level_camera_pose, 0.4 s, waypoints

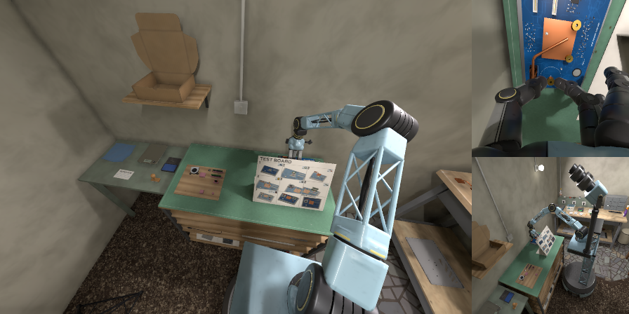R 388 825 752, -1 100 -3, -10 -3 -99, 12, tips 0 -18 176, 30 105 171, 0 17 178, -30 105 171. Base. Head 15 48. Camera 1741, 0 74 67, 100 0 0
R597706438499600497490497401012t500500500i500500500m500500500r500500500 B500500500 E500500

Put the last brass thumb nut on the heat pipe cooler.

R615709438499600497504497400000t500503499i500501500m500495498
